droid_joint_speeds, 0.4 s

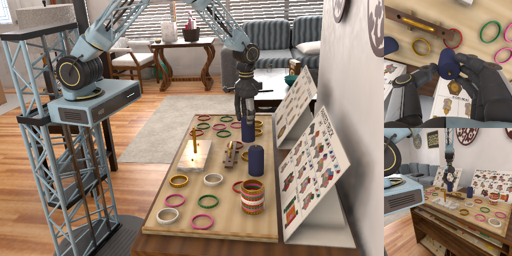R joints -5 43 30 104 -32 40 -66, 646 304 148, 1 0 -100, -49 87 0, 52, tips 0 -36 175, 30 24 176, 0 40 178, -30 28 177. Torso joints 574. Base. Camera 1045 -1046 723, -41 82 -40, 91 41 -7

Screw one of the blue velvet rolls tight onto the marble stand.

[0.33, -0.16, 0.35, 0.48, -0.33, -0.10, -1.06, 0.76, 0.000, 0.000, 0.000, 0.000, 0.000, 0.000, 0.000, 0.000, 0.000, 0.000, 0.000, 0.000, 0.000, 0.000, 0.000, 0.000]
